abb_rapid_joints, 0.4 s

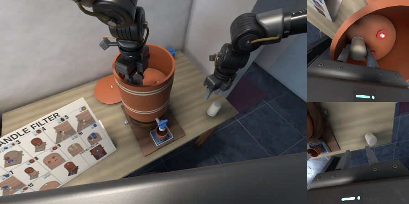R joints 106 42 -126 116 -63 0 -39, 461 -311 192, 0 0 -100, 34 -94 0, 45. L joints 127 -6 -128 103 -42 28 -112, 470 6 316, 0 0 -100, 77 -64 0, 44. Torso joints 735. Base. Head -7 57. Camera 119 -9 717, 54 -7 -84, -13 -99 0
T_ROB_R: MoveAbsJ [105.8,41.9,-125.5,116.2,-62.8,0.0,-39.3], vmax, fine, tool0;
T_ROB_R: g_MoveTo 45.2;
T_ROB_L: MoveAbsJ [127.2,-6.0,-128.3,102.5,-41.7,28.1,-111.6], vmax, fine, tool0;
T_ROB_L: g_MoveTo 44.4;
Set_torso [735.1];
Set_base [0.0,0.0,0.0];
Set_head [-7.5,57.3];

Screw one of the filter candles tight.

T_ROB_R: MoveAbsJ [105.8,41.8,-125.5,116.1,-62.8,0.0,-39.3], vmax, fine, tool0;
T_ROB_L: MoveAbsJ [128.1,-6.4,-129.7,102.8,-39.8,28.4,-143.2], vmax, fine, tool0;
T_ROB_L: g_MoveTo 38.4;
